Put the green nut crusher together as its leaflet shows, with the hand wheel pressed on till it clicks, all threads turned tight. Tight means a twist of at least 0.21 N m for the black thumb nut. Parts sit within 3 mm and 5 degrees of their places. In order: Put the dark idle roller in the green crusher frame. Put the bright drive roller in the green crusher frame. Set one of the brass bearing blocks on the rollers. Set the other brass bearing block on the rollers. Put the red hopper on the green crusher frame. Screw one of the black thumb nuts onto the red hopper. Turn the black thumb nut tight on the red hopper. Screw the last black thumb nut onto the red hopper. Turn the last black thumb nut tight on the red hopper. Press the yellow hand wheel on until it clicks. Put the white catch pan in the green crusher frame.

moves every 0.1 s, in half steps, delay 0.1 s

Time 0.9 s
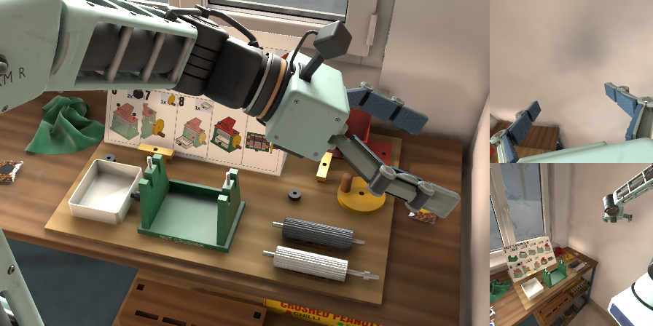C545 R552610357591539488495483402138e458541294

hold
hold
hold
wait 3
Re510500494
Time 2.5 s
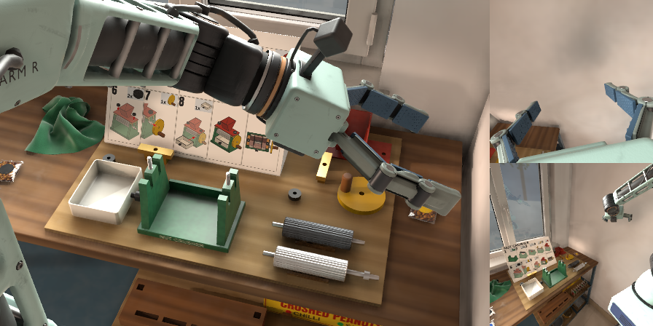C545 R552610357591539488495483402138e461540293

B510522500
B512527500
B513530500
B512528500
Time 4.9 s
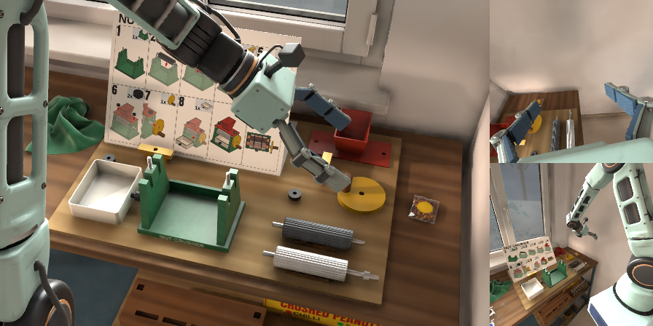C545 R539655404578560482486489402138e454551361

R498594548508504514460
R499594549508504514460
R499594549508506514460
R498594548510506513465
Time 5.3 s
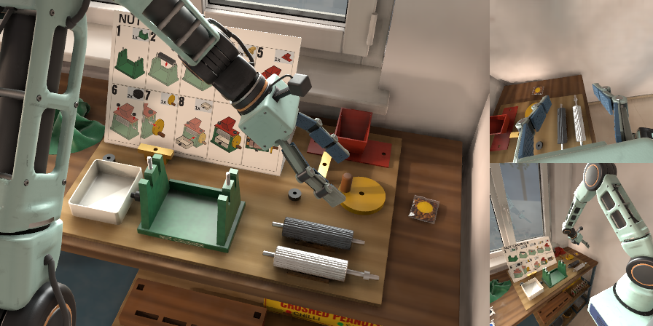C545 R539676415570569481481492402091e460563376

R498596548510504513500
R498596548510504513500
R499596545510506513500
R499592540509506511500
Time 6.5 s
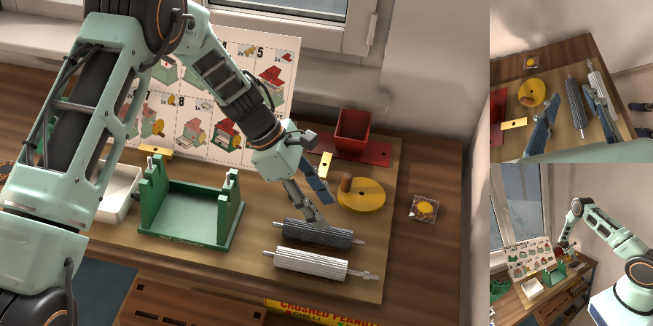C545 R538715432555582485473500404056e472590394

R492558502501498502500
R495550503
R498544501
R500538500
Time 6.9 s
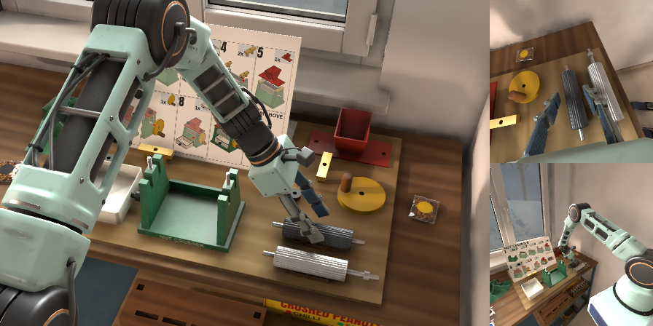C545 R537727432555583486474501403056e472599398

R500522500
hold
hold
R500500500500500500473
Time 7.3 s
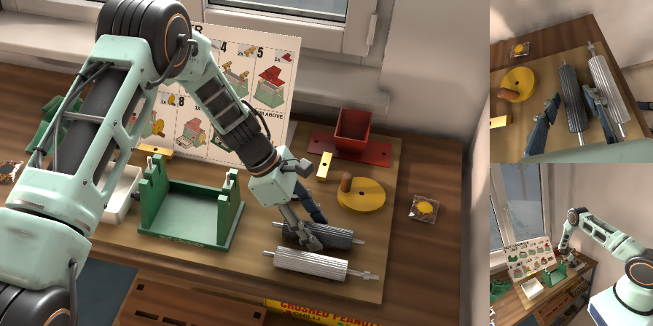C545 R537731432555583486474501403056e472601399

R500500500
hold
hold
hold
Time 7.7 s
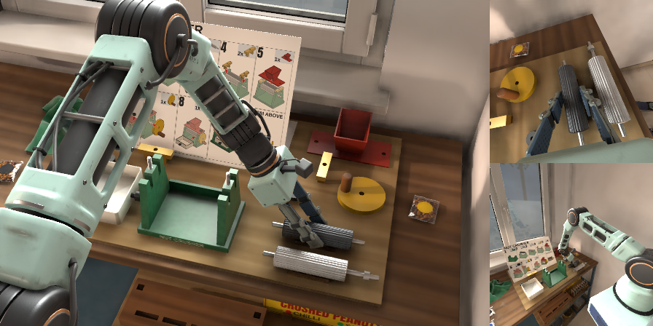C545 R537731432555583486474500403039e472601399

hold
hold
hold
R496468509508500502500
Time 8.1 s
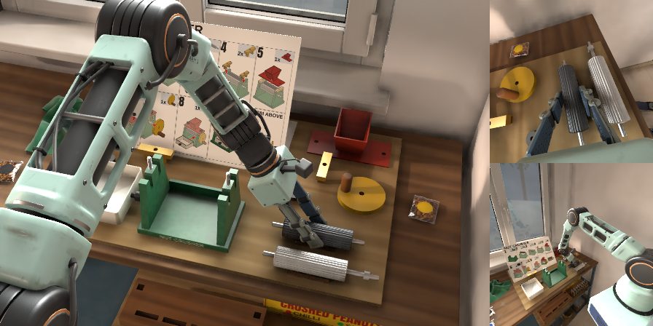C545 R537731432555583486474500403039e472601399

R491434517518500503500
R483404526525500499500
R473398533527502498500
R462398541527502498500
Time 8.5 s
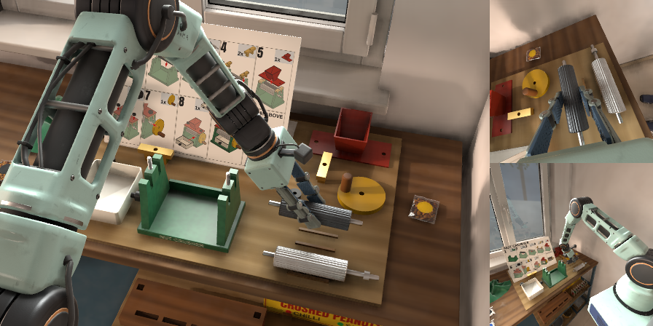C545 R533714438554584501474517405039e467584392

R453406538525502499500
R442414535524502497500
R429422533523502496500
R420434529521502492500
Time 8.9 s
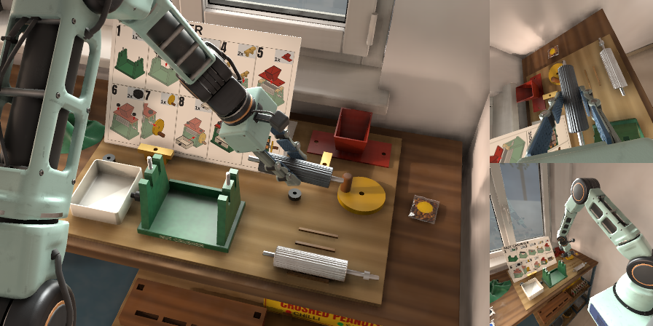C545 R522697445555582514474533409039e458573386

R410444526520504490500
R402456519517504490500
R396468513517502490500
R395488507516500488500e387510486
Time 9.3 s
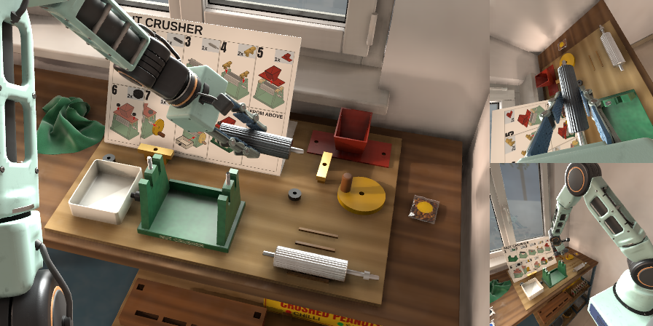C545 R502686450560576524474548416039e439566381

R398508500515500486500e384526490
R404534492510500489500
R419554485506500494500
R447558485
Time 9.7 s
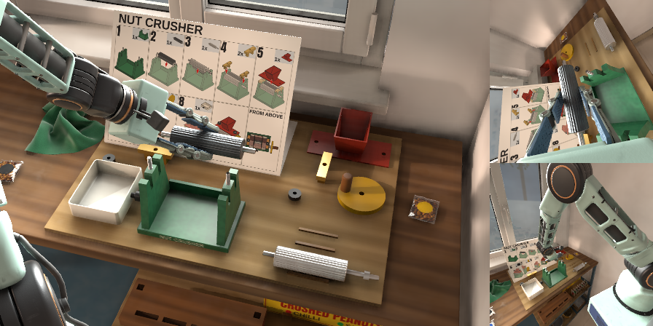C545 R481690450566568531479557421039e416571379

R472550491
R490526494
R496506498
hold
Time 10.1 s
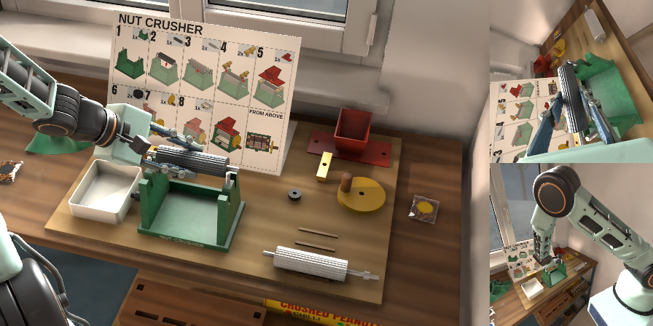C545 R475699448566568532479557421039e408579381

hold
R498510501
R498524501
R498530501
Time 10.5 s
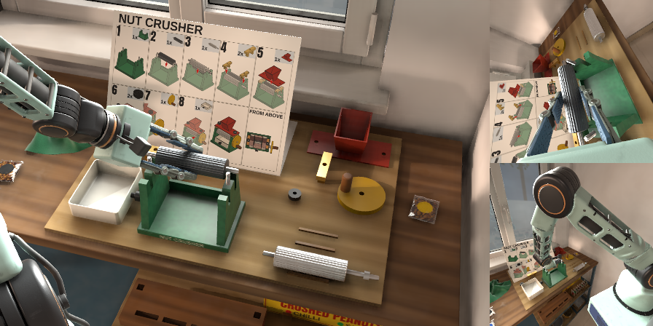C545 R475702448566568531478557421039e407581382

R498526501
R500526500
R500526500
R497526499
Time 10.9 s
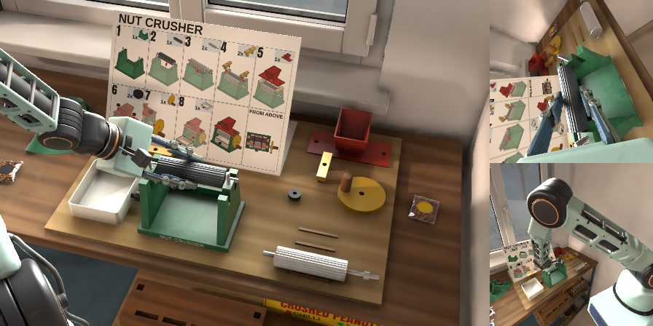C545 R475708448566568531478557421039e405585384

R497522499
R500512500
hold
hold
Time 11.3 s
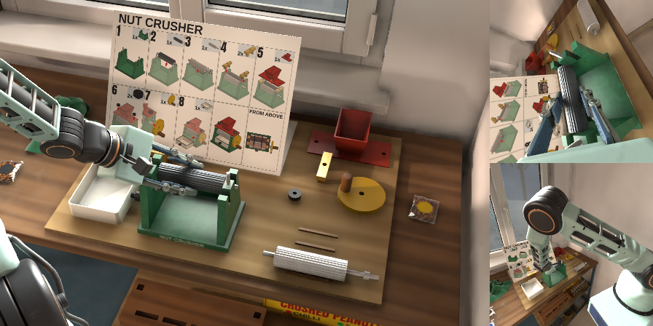C545 R474712448566568531479557421039e403590386

R500498500
hold
hold
hold
R500500500500500500510
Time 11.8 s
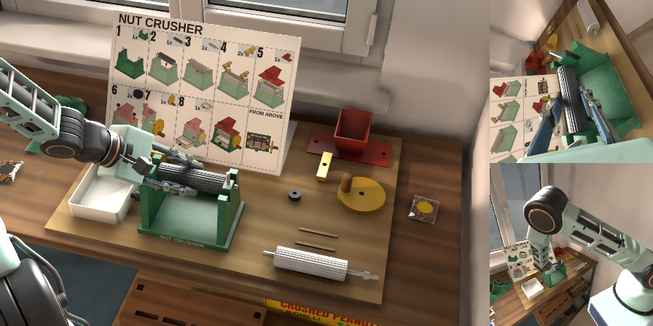C545 R474712448566568531479557421039e403590386

R500500500500500500508
hold
hold
hold
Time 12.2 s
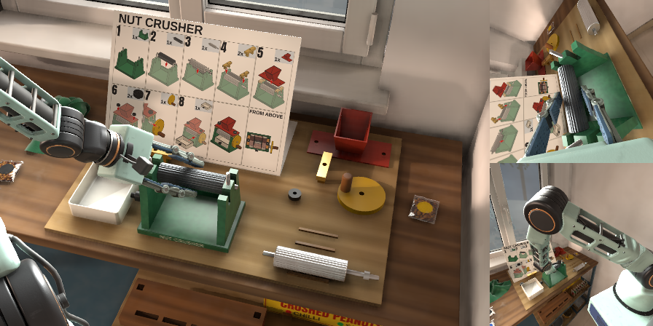C545 R474712448566568531479557421047e404590386

hold
R498480485
R499458468
R512440458493500500500
R532432455485502502500
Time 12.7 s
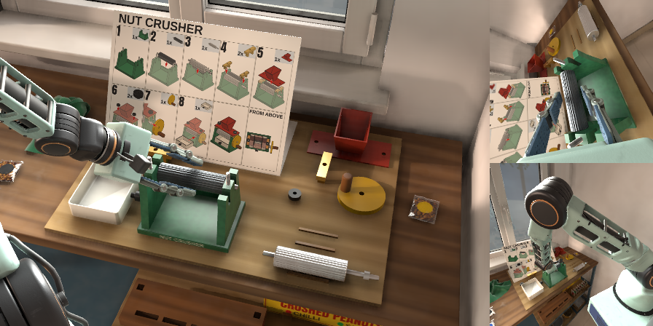C545 R475703442566568530479556420047e405581381

R555440456481504504500
R571450455480502502500
R581468456480502502500
R587490455480502502509
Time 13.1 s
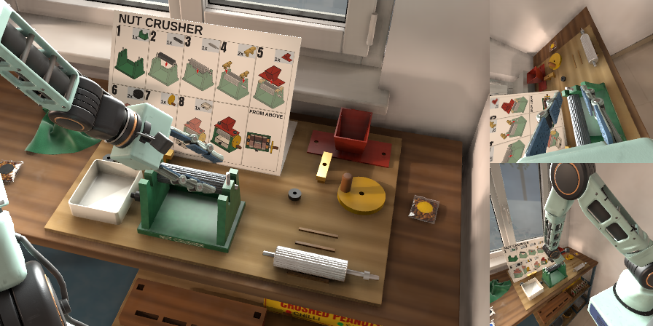C545 R487693434565573521477545414047e418569378

R586514456480502502500
R585532459480502502500
R581546463482502501500
R579552465481502500500
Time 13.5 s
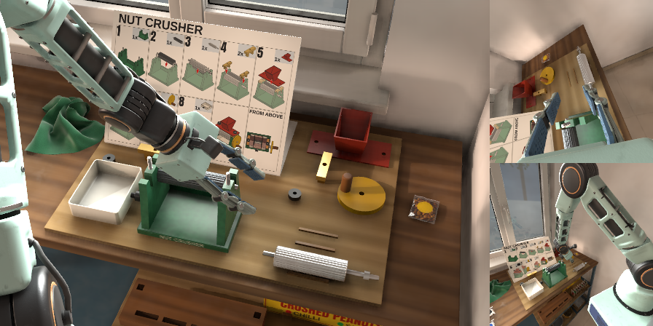C545 R506697425564576509475532409056e432568381

R577554466481500500500
R574556468482500501500
R571560471482502501500
R565562475484502500500
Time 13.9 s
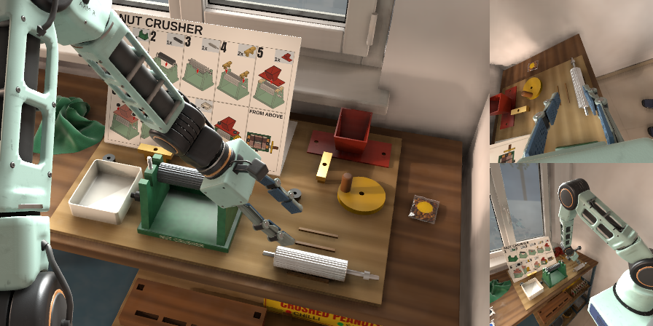C545 R523710417563577498474518405056e443577391

R547556481487500501500
R526542489491500501500
R510522497
hold
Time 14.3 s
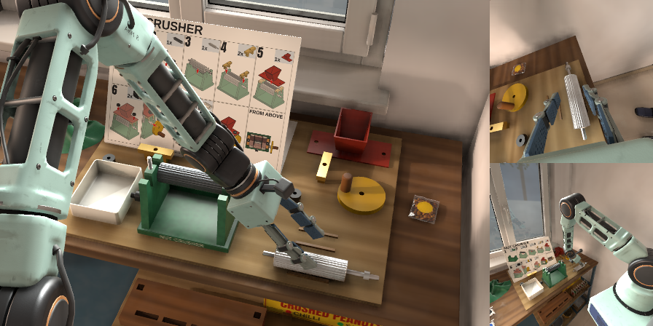C545 R532721414563577490473509404056e453588397

hold
hold
R500522500498498501500
R502544499
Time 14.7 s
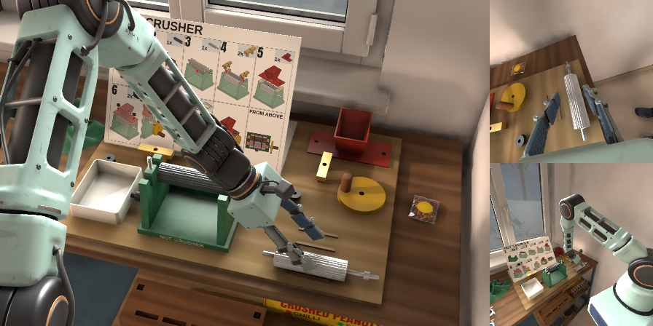C545 R531723414563577490474509404056e453591398

R502548499
R498536501
R497520499
hold
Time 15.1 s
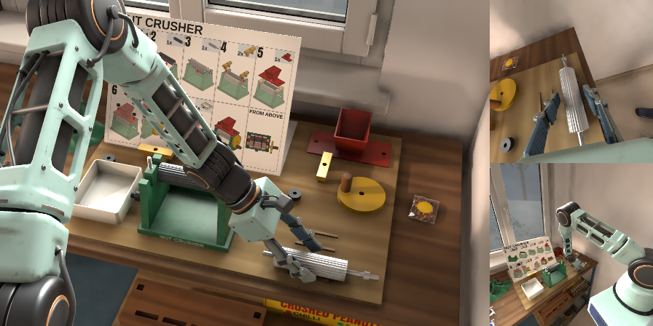C545 R531731414563577490474508404056e453597401

hold
R500498500500498500472
hold
R500500500500500500500
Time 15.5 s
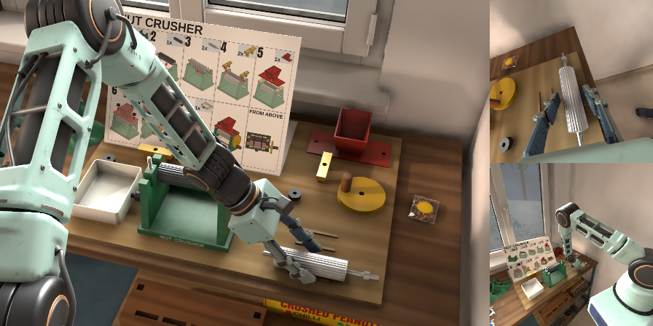C545 R531731414563577490475508404056e452598402

hold
hold
hold
hold
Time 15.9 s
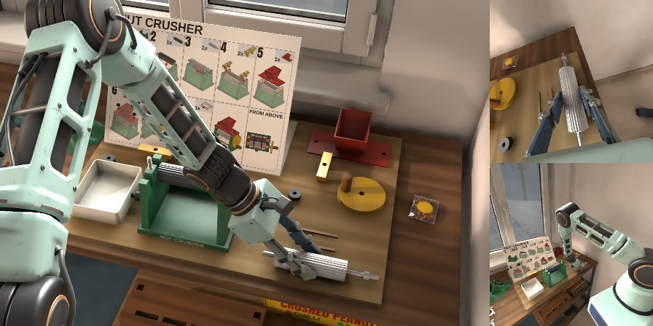C545 R531731414563577490475508404039e452598402

hold
hold
hold
R489472497502500499500
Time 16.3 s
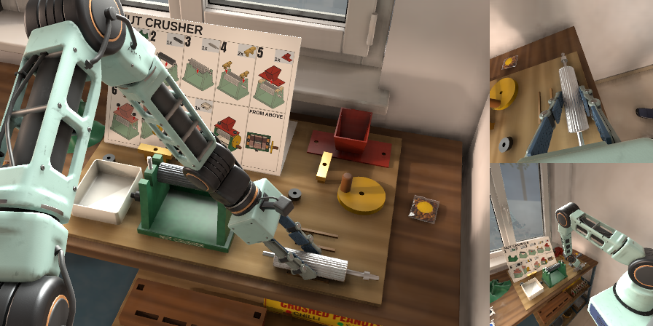C545 R531731414563577490475509404039e452598402

R474442492502500496500
R454422490504500495500
R437420489506502494500
R428424492509502492500
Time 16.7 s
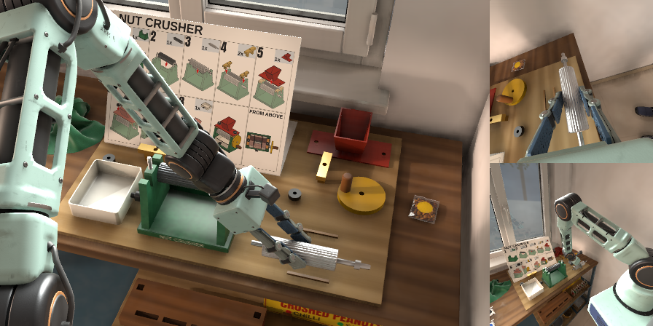C545 R522717412565576493475513404039e442585396

R419428497515500491500
R417436505520500490500
R417442512525500492500
R417450521530500491500
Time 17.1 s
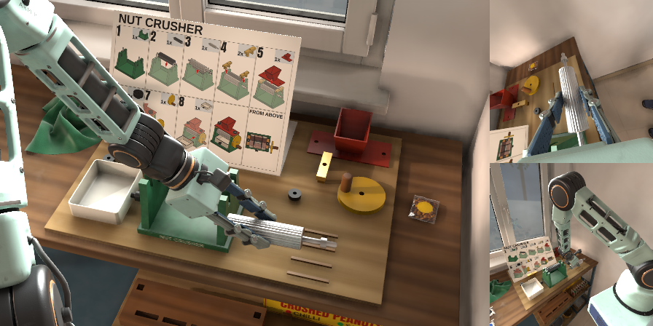C545 R504703413569572505476529407039e422575384

R422460526533500489500
R429470533533498489500
R434476537534498491500e393538454
R444484538535500493500e401550459
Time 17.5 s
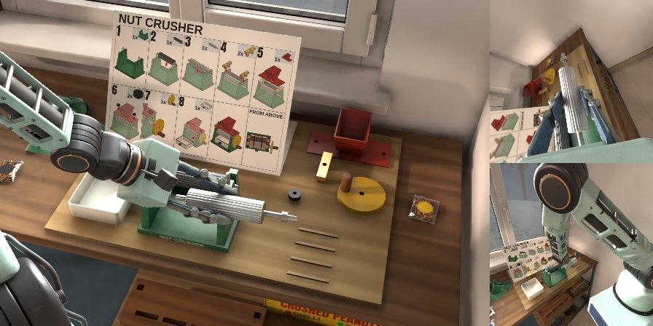C545 R490696419573566521479549416039e405575376

R447490541537500492500e407558462
R451496543537498492500e418568468
R456500543535498493500e429574470
R460508542535500493500
